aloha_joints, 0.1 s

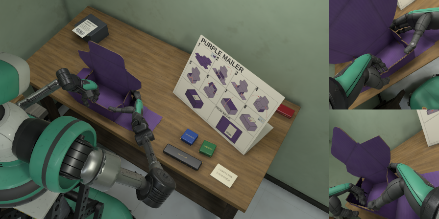R joints 20 47 -61 87 31 22 97, 458 -84 869, 14 98 -16, 99 -15 -2, 96, tips 29 -18 120, 21 114 119, 4 113 121, -12 115 117, -28 107 101. L joints 13 12 -37 110 5 -88 29, 396 27 866, -20 3 -98, -96 19 20, 20, tips 15 -30 124, 21 -65 125, 4 -65 125, -12 -66 121, -28 -67 109. Torso joints 346. Base. Camera -241 -602 2103, 50 22 -84, 41 -91 0
[0.224, 0.205, -0.654, 1.916, 0.083, -1.542, 0.508, 0.21, 0.015, -0.030, 0.124, 0.021, -0.065, 0.125, 0.004, -0.065, 0.125, -0.012, -0.066, 0.121, -0.028, -0.067, 0.109, 0.348, 0.826, -1.059, 1.515, 0.541, 0.391, 1.699, 1.00, 0.029, -0.018, 0.120, 0.021, 0.114, 0.119, 0.004, 0.113, 0.121, -0.012, 0.115, 0.117, -0.028, 0.107, 0.101, 0.346, 0.000, 0.000, 0.000]

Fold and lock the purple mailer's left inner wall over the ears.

[0.262, 0.234, -0.652, 1.995, 0.134, -1.614, 0.503, 0.25, 0.015, -0.026, 0.124, 0.021, -0.067, 0.125, 0.004, -0.067, 0.125, -0.012, -0.068, 0.121, -0.028, -0.070, 0.109, 0.341, 0.812, -1.056, 1.497, 0.533, 0.399, 1.679, 1.00, 0.015, -0.017, 0.120, 0.021, 0.113, 0.119, 0.004, 0.112, 0.121, -0.012, 0.115, 0.117, -0.028, 0.107, 0.101, 0.347, 0.000, 0.000, 0.000]
